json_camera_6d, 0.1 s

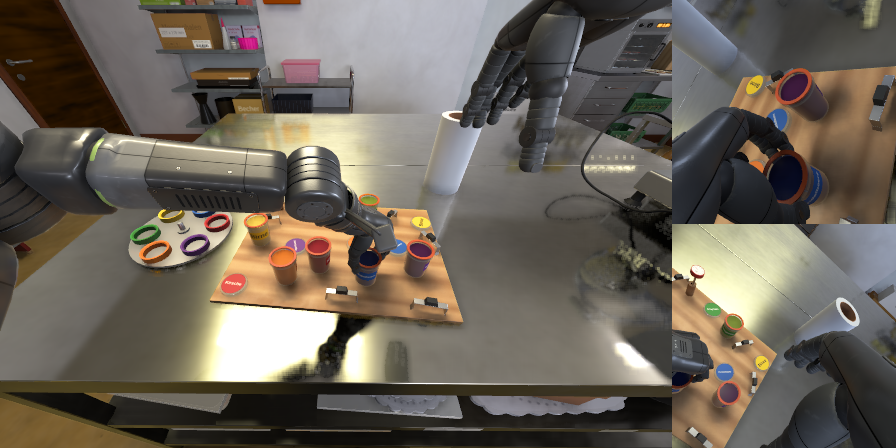R 168 -94 247, 0 76 65, 0 -65 76, 96, tips 15 -12 123, 21 106 124, 4 106 125, -13 107 122, -28 104 102. L 62 68 453, -1 77 64, -77 41 -49, 46, tips 15 -16 125, 24 -76 126, 6 -77 125, -10 -40 66, -21 -40 60. Base. Head 0 30. Camera 415, 0 -76 -65
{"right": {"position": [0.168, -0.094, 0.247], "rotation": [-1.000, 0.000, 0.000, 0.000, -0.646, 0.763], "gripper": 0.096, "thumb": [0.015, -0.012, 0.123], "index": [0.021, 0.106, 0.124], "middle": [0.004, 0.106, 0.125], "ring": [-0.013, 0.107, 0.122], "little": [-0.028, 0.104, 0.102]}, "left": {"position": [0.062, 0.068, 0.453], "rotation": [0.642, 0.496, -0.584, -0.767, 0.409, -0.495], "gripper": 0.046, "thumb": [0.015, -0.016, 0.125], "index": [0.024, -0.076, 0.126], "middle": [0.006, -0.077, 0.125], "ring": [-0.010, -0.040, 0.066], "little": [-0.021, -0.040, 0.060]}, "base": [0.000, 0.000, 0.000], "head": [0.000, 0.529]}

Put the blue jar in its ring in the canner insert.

{"right": {"position": [0.168, -0.094, 0.247], "rotation": [-1.000, 0.000, 0.000, 0.000, -0.647, 0.762], "gripper": 0.096, "thumb": [0.015, -0.012, 0.123], "index": [0.021, 0.106, 0.124], "middle": [0.004, 0.106, 0.125], "ring": [-0.013, 0.107, 0.122], "little": [-0.028, 0.104, 0.102]}, "left": {"position": [0.062, 0.068, 0.452], "rotation": [0.642, 0.497, -0.584, -0.767, 0.409, -0.495], "gripper": 0.029, "thumb": [0.016, -0.037, 0.121], "index": [0.023, -0.069, 0.125], "middle": [0.006, -0.071, 0.123], "ring": [-0.010, -0.040, 0.063], "little": [-0.021, -0.040, 0.058]}, "base": [0.000, 0.000, 0.000], "head": [0.001, 0.528]}
